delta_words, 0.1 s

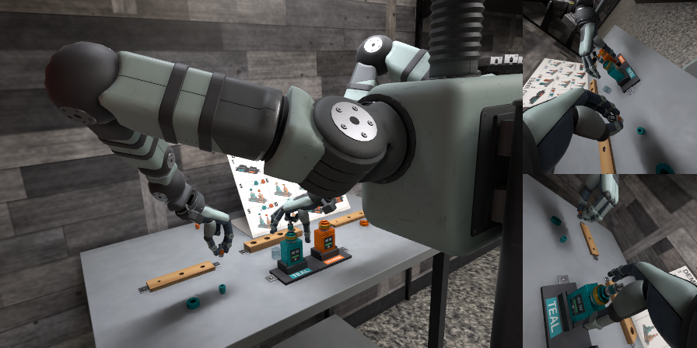R 50 349 778, -17 98 8, -90 -19 40, 78, tips 13 -6 104, 20 85 105, 6 84 105, -9 34 55. L -116 335 687, 1 100 0, -70 1 -71, 7, tips 13 -29 104, 20 -49 105, 5 -49 105, -9 -36 47. Base. Camera 451, -2 24 97, 100 7 0

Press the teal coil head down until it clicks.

R left 2 down 5 away 2 tipaway 1 tipleft 4t500501500i500500500m500500500r500500500 L right 0 close 7t501491497i499505498m501503498r500500500 B500500500
